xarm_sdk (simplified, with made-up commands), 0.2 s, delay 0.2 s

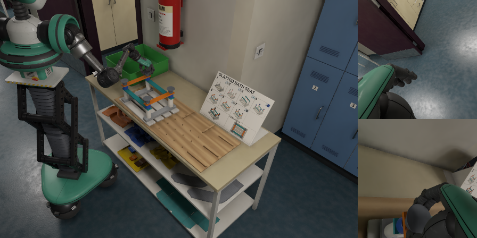R 379 -516 170, 1 0 -100, 28 -96 0, 28, tips 14 26 123, 25 69 125, 6 68 124, -10 43 56, -22 42 51. L 330 379 330, -1 0 -100, -100 -1 1, 96, tips 15 12 123, 21 -106 124, 4 -106 125, -13 -107 122, -28 -104 102. Base. Camera -1293 -977 1220, 76 10 -65, 15 -99 2
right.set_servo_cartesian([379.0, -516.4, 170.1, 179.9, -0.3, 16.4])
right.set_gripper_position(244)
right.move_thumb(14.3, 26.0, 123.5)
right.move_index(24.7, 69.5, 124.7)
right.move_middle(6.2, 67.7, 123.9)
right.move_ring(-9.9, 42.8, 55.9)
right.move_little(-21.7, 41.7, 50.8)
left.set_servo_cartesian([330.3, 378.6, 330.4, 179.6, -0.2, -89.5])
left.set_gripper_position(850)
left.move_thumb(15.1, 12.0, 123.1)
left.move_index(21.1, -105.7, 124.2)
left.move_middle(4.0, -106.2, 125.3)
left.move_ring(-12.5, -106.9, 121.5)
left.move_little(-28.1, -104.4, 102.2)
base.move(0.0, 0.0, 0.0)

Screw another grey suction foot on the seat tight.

right.set_servo_cartesian([377.0, -516.7, 171.0, 180.0, -0.3, 9.4])
right.set_gripper_position(116)
right.move_thumb(20.7, 42.8, 119.5)
right.move_index(22.3, 61.3, 123.1)
right.move_middle(5.9, 60.4, 121.2)
right.move_ring(-10.0, 43.0, 55.7)
right.move_little(-21.4, 41.7, 50.8)
left.set_servo_cartesian([328.7, 378.3, 331.1, 179.7, -0.2, -89.5])
base.move(-0.2, 0.1, 0.0)
